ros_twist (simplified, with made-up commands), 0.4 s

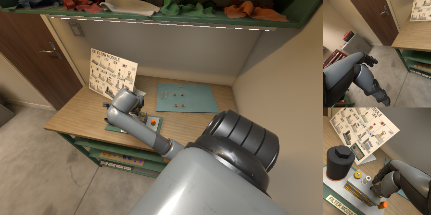R 484 -282 131, 2 -2 -100, 59 -81 3, 4, tips 17 34 123, 24 52 124, 6 58 124, -14 43 57. L 542 272 254, 0 0 -100, -100 0 0, 96, tips 17 13 122, 29 -106 123, 6 -107 125, -18 -107 121. Base. Head -48 48. Camera 103 -59 624, 45 -50 -74, -74 -67 0

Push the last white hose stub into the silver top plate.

right_twist: {linear: {x: -0.001, y: 0.008, z: -0.003}, angular: {x: 0.00, y: 0.00, z: 0.00}}
right_gripper: {position: 0.000}
right_thumb: {thumb_x: 0.000, thumb_y: 0.000, thumb_z: 0.000}
right_index: {index_x: 0.000, index_y: 0.000, index_z: 0.000}
right_middle: {middle_x: 0.000, middle_y: 0.000, middle_z: 0.000}
right_ring: {ring_x: 0.000, ring_y: 0.000, ring_z: 0.000}
left_twist: {linear: {x: 0.000, y: 0.000, z: 0.000}, angular: {x: 0.00, y: 0.00, z: 0.00}}
left_gripper: {position: 0.096}
left_thumb: {thumb_x: 0.000, thumb_y: 0.000, thumb_z: 0.000}
left_index: {index_x: 0.000, index_y: 0.000, index_z: 0.000}
left_middle: {middle_x: 0.000, middle_y: 0.000, middle_z: 0.000}
left_ring: {ring_x: 0.000, ring_y: 0.000, ring_z: 0.000}
cmd_vel: {linear: {x: 0.000, y: 0.000}, angular: {z: 0.000}}
head: {pan: 0.00, tilt: 0.00}
